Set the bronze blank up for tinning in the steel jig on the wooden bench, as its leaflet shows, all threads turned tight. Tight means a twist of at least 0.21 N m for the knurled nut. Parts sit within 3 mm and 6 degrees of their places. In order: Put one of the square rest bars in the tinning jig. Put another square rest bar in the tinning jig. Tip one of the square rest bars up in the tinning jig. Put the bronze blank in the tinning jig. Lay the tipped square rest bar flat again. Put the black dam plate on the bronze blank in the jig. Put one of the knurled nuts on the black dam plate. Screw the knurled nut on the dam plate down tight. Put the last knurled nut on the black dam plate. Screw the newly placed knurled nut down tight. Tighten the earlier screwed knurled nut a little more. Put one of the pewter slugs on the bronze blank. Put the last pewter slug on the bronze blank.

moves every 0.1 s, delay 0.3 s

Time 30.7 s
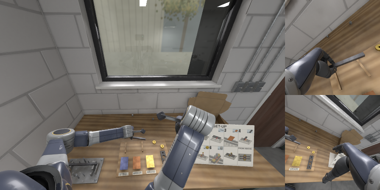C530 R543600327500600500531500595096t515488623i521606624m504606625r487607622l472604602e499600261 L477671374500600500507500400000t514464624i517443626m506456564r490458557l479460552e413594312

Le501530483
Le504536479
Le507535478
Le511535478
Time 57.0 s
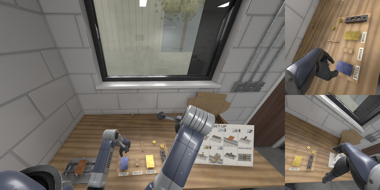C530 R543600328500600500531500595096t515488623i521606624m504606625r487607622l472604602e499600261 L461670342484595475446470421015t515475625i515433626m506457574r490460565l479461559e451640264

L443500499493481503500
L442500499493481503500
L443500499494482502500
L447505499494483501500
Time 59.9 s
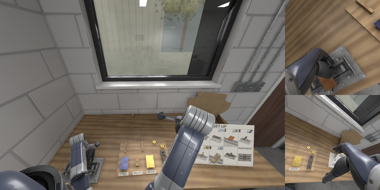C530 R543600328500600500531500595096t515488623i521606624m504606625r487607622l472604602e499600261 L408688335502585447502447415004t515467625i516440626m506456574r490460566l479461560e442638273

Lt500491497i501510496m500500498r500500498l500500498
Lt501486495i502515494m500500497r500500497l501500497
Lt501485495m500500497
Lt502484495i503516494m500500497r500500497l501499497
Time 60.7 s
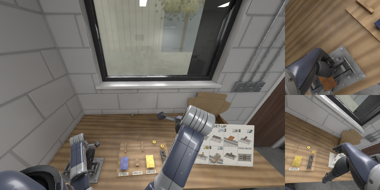C530 R543600328500600500531500595096t515488623i521606624m504606625r487607622l472604602e499600261 L408689335502585447502447415000t515465625i516442626m506456570r490460562l479460556e442638273

Lm500500497r500499497l500499498
hold
hold
Lm500500497r499499498l500499498
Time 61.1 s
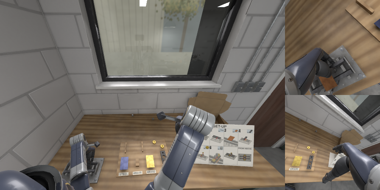C530 R543600328500600500531500595096t515488623i521606624m504606625r487607622l472604602e499600261 L408689335502585447502447415000t515465625i516442626m506456567r490460559l479460553e442638273

hold
hold
Lt502485495m500499499r500498499
hold
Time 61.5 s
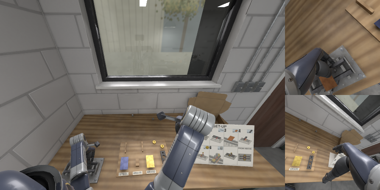C530 R543600328500600500531500595096t515488623i521606624m504606625r487607622l472604602e499600261 L408689335502585447502447415001t515465625i516442626m507456564r490459557l478459551e442638273

hold
hold
hold
hold
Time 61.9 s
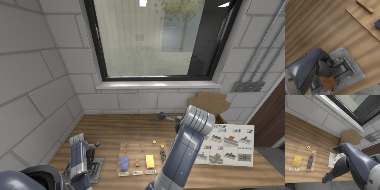C530 R543600328500600500531500595096t515488623i521606624m504606625r487607622l472604602e499600261 L408689335502585447502447415001t516465625i516442626m507455563r490457556l478458551e442638273

hold
hold
hold
hold
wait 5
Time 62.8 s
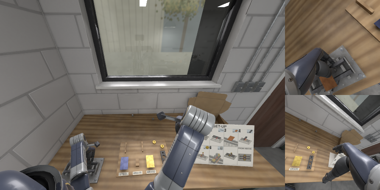C530 R543600328500600500531500595096t515488623i521606624m504606625r487607622l472604602e499600261 L408689335502585447502447415001t516465625i516442626m507455563r490457556l478458551e442638273

hold
hold
hold
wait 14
L501499498504500500500
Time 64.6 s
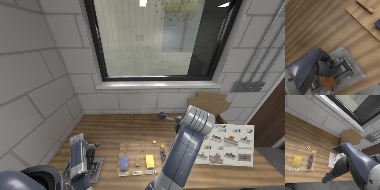C530 R543600328500600500531500595096t515488623i521606624m504606625r487607622l472604602e499600261 L408689335502585447502447415001t516465625i516442626m507455563r490457556l478458551e442638273

L501499498508500501500
L501498497511500501500
L500498496513500500500
L500499496515500500500
L501499495516500501500
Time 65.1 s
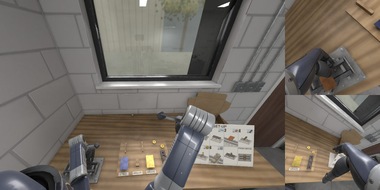C530 R543600328500600500531500595096t515488623i521606624m504606625r487607622l472604602e499600261 L408689335501589454502454411001t516465625i516443626m507455563r490457556l478458551e445639269

L501499495516500500500
L500499495515500500500t503485495
L500499496515500501500
L500499496514500501500
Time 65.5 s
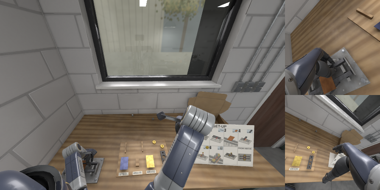C530 R543600328500600500531500595096t515488623i521606624m504606625r487607622l472604602e499600261 L408689334501597475503475403001t516465625i516442626m507455563r490457556l478458551e452641259

L501499496512500500500
L501499497509500500500
L501499498505500500500
hold
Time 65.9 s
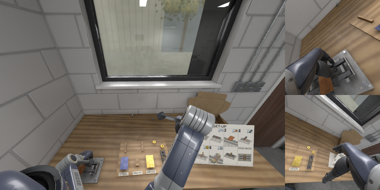C530 R543600328500600500531500595096t515488623i521606624m504606625r487607622l472604602e499600261 L408689334500600497503497400001t516465625i517443626m507455563r490457556l478458551e458641252

hold
Lt501488496i501511496
Lt500496499i500504499
Lt500501500i500499500
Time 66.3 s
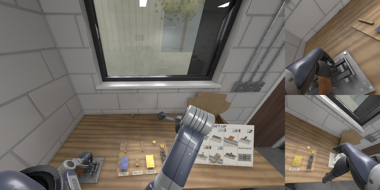C530 R543600328500600500531500595096t515488623i521606624m504606625r487607622l472604602e499600261 L408689334500600503503503400001t517465625i517443626m507455563r490457556l478458551e459641251

Lt500502500i500498500
Lt500503500i500497500
L500499499t501504500i500496500
Lt500505500i500494500m500502503r500502504l500501504
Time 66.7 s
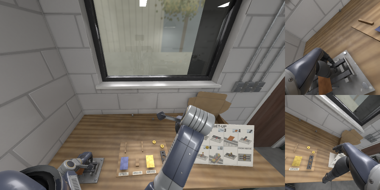C530 R543600328500600500531500595096t515488623i521606624m504606625r487607622l472604602e499600261 L408689334500600503503503400004t516467625i516441626m507455563r490457556l478458551e459641251

Lt499503500i499496500m500503505r500501504l500501503
Lm500501508r500502507l501502506
Ll500501503
Lm500500504r500500504l500500503
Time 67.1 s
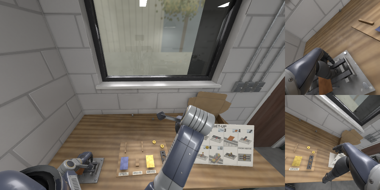C530 R543600328500600500531500595096t515488623i521606624m504606625r487607622l472604602e499600261 L408689334500600503503503400011t516472625i516435626m507457565r490458559l478459553e459641251

Lm500500502r500500502l500500502
L501497499m500500502r500500502
L501486498m500500502
L501475498r500500502l501500501
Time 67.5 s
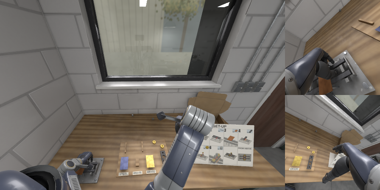C530 R543600328500600500531500595096t515488623i521606624m504606625r487607622l472604602e499600261 L408689334500600503503503400011t515472625i515435626m507457571r490459564l478460557e459641251

L500474499m499499502
L500479499
L500488499
L500495499
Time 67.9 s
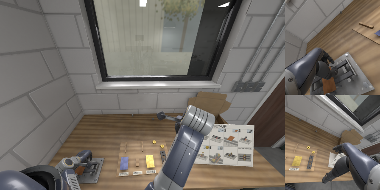C530 R543600328500600500531500595096t515488623i521606624m504606625r487607622l472604602e499600261 L408681334500600503503503400011t515472625i515435626m507457573r490459566l479460559e458641251

Lr500501500
L501499499
L502497499t500502499i500498499
L508488499500502500500t500510499i500489499
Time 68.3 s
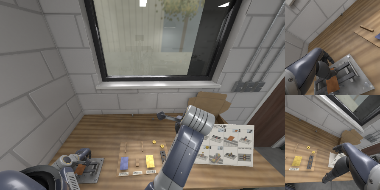C530 R543600328500600500531500595096t515488623i521606624m504606625r487607622l472604602e499600261 L408677334500600503503503400011t515472625i515435626m506456574r490460566l479460559e458641252

L518479500500506500500t500514500i500485500
L535483502500511500500
L550492503500516500500
L557497503500519500500
L558499503500519500500
